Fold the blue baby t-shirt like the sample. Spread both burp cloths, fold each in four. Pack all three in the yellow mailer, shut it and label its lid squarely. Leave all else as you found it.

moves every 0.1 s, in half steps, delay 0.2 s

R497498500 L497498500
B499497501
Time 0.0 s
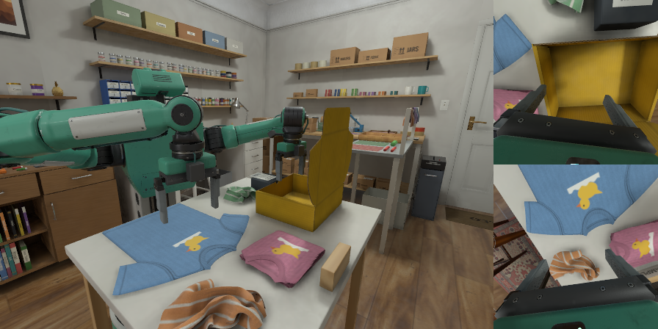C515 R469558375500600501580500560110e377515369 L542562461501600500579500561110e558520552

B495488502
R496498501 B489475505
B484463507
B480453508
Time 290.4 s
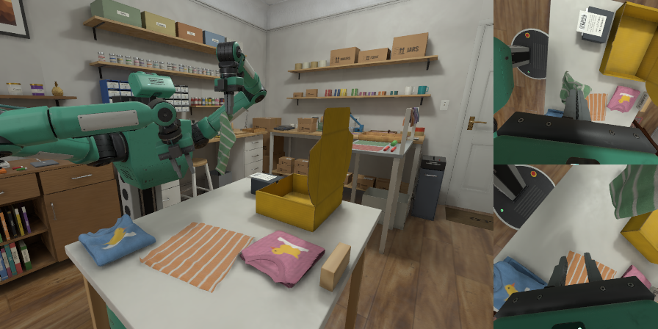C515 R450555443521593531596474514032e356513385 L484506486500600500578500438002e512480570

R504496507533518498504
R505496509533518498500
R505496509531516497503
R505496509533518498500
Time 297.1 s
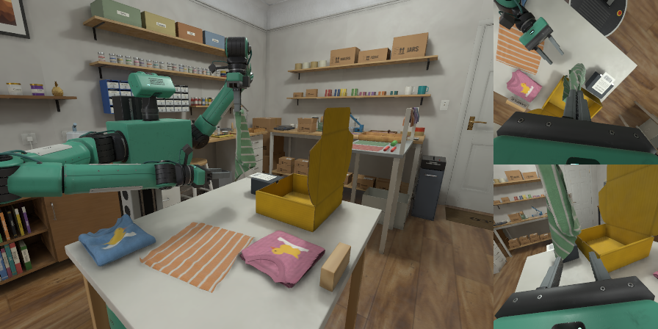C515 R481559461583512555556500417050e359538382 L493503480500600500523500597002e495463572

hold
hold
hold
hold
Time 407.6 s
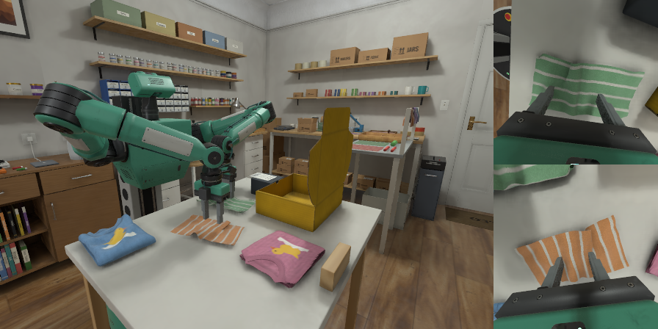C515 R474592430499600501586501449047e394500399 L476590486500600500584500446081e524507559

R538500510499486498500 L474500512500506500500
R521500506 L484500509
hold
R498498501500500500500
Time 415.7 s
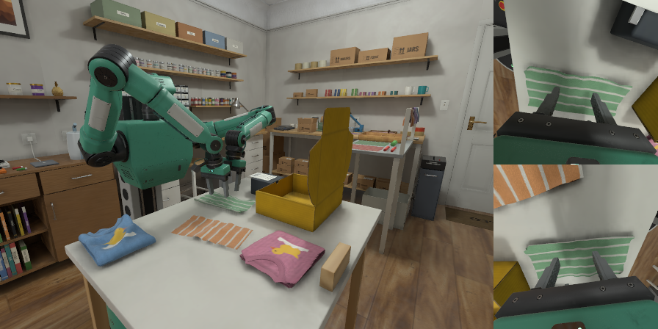C515 R473587476509599515413500549063e407472430 L483586493489598484583500444061e528512583

hold
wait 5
L497498500
R497498497
hold
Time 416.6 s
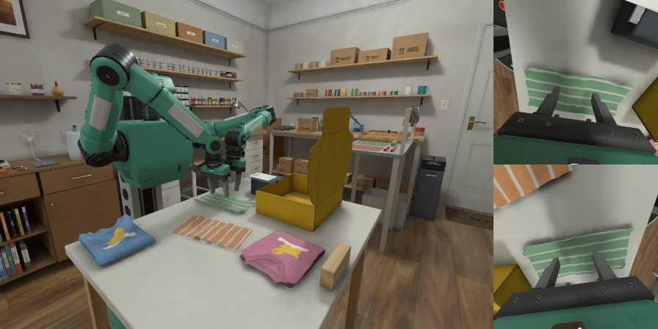C515 R473587478509598516417499556063e407472432 L483586493489598484583500444061e528512583

hold
hold
R496514501 L497512500
R496530501 L496530498
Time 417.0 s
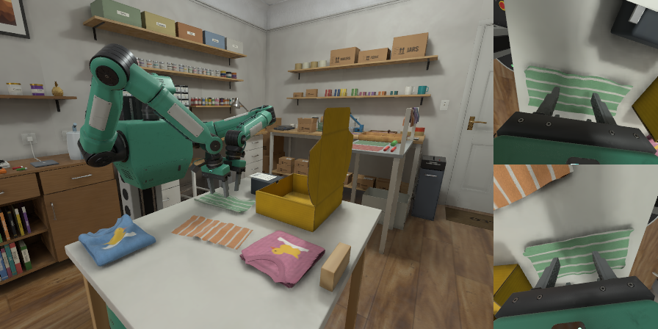C515 R473587477509598516417499556063e407472432 L483586492489598484583500444061e528512583

R498542501 L499542498
R500544500 L499544498
R498538501 L499538498
R497528500 L497528500e502510490
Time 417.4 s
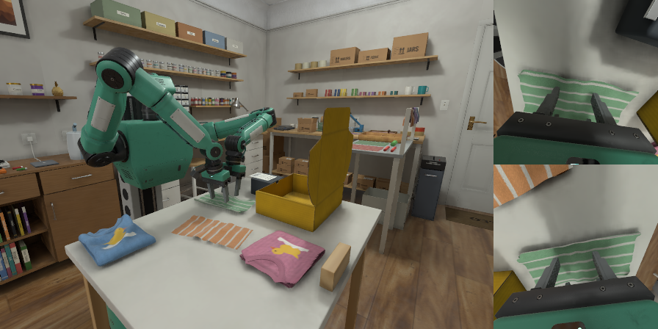C515 R473594477509598517417498556063e410474433 L483592492489598484583500444061e529515581

R497514500 L497512500
R494504500500500500497
R497504500500500500496
R497504500500500500509
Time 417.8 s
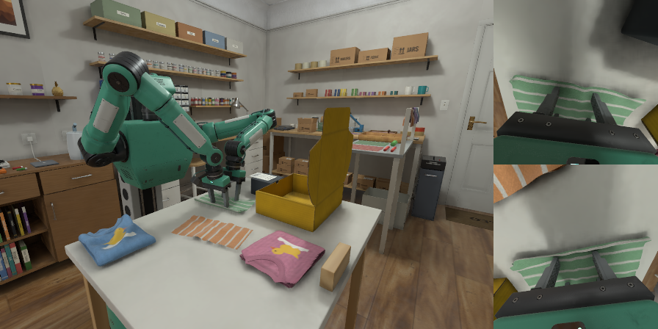C515 R473598478510598516417499556063e414476434 L483597492490598484583499444061e529517580

hold
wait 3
R497504500500500500493 L497504500501500502493
hold
hold
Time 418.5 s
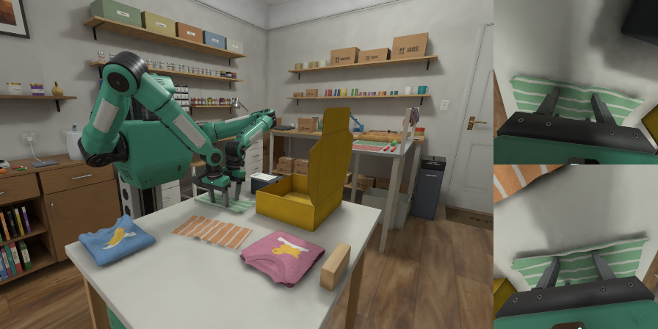C515 R473598478510598516417499556061e414476434 L483597492490598484583499444061e529517580

hold
R497504500500498500493 L497504500500500500494
hold
R497504500500500500500
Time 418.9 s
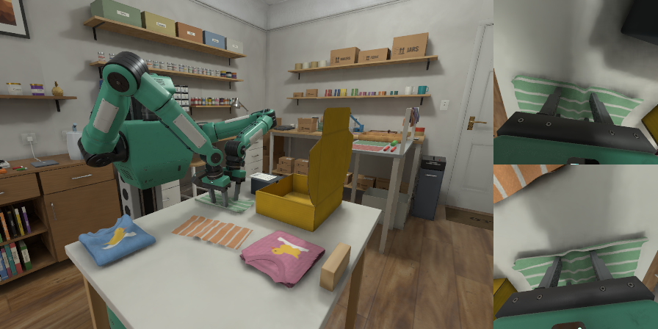C515 R473598478510598516417499556055e414476434 L483597492490598484583500444054e529517580

hold
R497504500500500500493 L498504501501500502493
hold
hold
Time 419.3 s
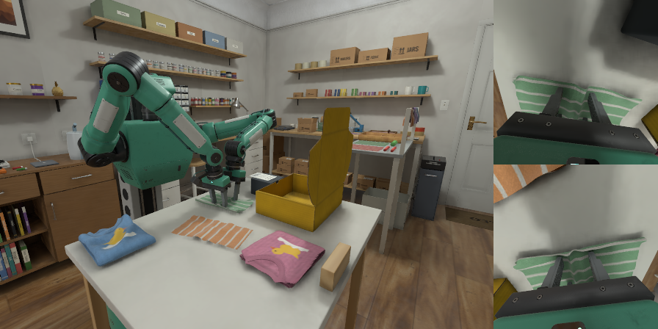C515 R473598478509598516417499556041e414476434 L483597492490598484583499444042e529517580

R497504500500500500493 L498506501500500500493
hold
hold
hold
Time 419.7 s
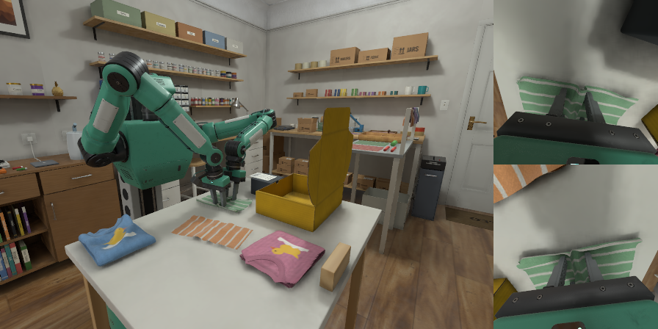C515 R473598478510598516417499556035e414476434 L483597492490598484583499444035e529517580

R497504500500500500494 L497504503501500502494
hold
hold
hold
R497504500500500500494 L497506500502500499493
